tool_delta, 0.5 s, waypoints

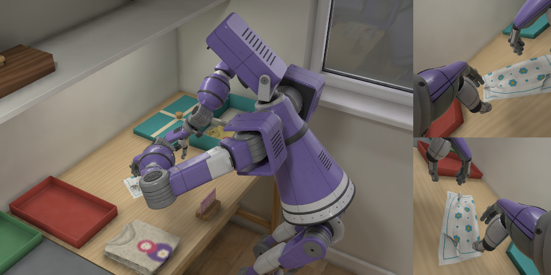R -135 1191 1657, -5 100 1, -100 -5 7, 56, tips 15 11 124, 21 82 125, 4 83 125, -13 83 122. L -230 1181 1510, -4 100 4, 72 5 -69, 52, tips 15 -13 124, 21 -80 125, 4 -81 125, -13 -81 121. Base. Camera 1281, 0 55 83, 100 0 0

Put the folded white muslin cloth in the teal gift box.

R504538496501502456501t500500500i500500500m500500500r500500500 L524516492500498457499t500500500i500500500m500500500r500500500 B500500500
